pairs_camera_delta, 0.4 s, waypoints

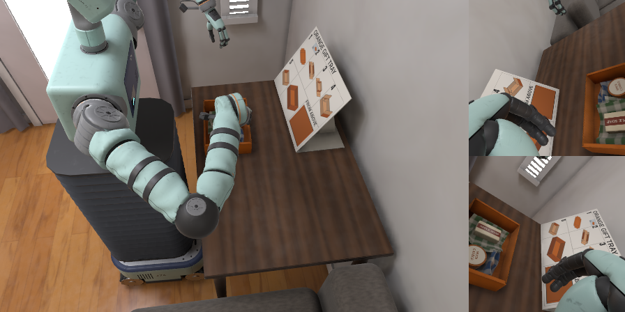R 19 -80 1058, 1 61 79, 40 -73 55, 61, tips 12 3 104, 18 76 105, 3 76 106. L -62 -420 1292, 1 61 79, -73 -54 42, 32, tips 12 -17 105, 18 -62 106, 3 -61 106. Base. Camera 1063, -1 -61 -79

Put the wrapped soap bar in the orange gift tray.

done
